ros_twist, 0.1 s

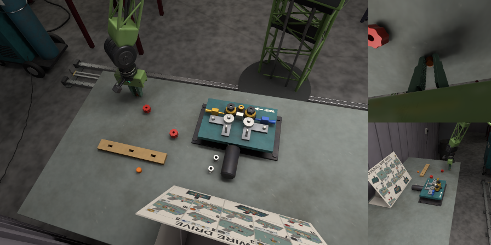R 901 -223 850, 0 0 -100, 45 -89 0, 17. Base. Camera 1200 421 1648, -34 -42 -84, -67 73 -10

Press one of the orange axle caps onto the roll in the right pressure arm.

twist: {linear: {x: 0.000, y: 0.000, z: 0.000}, angular: {x: 0.00, y: 0.00, z: 0.00}}
gripper: {position: 0.007}
cmd_vel: {linear: {x: 0.000, y: 0.000}, angular: {z: 0.00}}
